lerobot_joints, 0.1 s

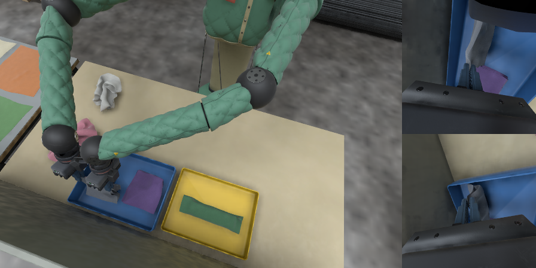R joints 83 46 -92 79 70 -62 -51, 1005 -370 125, 42 -1 -91, -91 1 -42, 6. L joints 88 -6 -104 51 74 -65 -26, 1003 -247 125, 42 0 -91, -91 1 -42, 3. Torso joints 717. Base. Camera 988 83 847, -39 -9 -92, -31 95 4
{"right_j1.pos": 82.8, "right_j2.pos": 45.7, "right_j3.pos": -91.5, "right_j4.pos": 78.6, "right_j5.pos": 70.3, "right_j6.pos": -62.2, "right_j7.pos": -51.0, "right_grip.pos": 5, "left_j1.pos": 88.3, "left_j2.pos": -6.1, "left_j3.pos": -103.6, "left_j4.pos": 51.3, "left_j5.pos": 74.2, "left_j6.pos": -65.3, "left_j7.pos": -26.3, "left_grip.pos": 3, "t1.pos": 717.0, "forward.pos": 0.0, "left.pos": 0.0, "turn_left.pos": 0.0}

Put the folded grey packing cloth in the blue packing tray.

{"right_j1.pos": 82.5, "right_j2.pos": 46.6, "right_j3.pos": -92.7, "right_j4.pos": 80.2, "right_j5.pos": 71.1, "right_j6.pos": -62.5, "right_j7.pos": -50.3, "right_grip.pos": 7, "left_j1.pos": 87.7, "left_j2.pos": -5.7, "left_j3.pos": -103.9, "left_j4.pos": 52.6, "left_j5.pos": 75.6, "left_j6.pos": -66.3, "left_j7.pos": -26.0, "left_grip.pos": 0, "t1.pos": 719.9, "forward.pos": -0.1, "left.pos": 0.0, "turn_left.pos": 0.0}
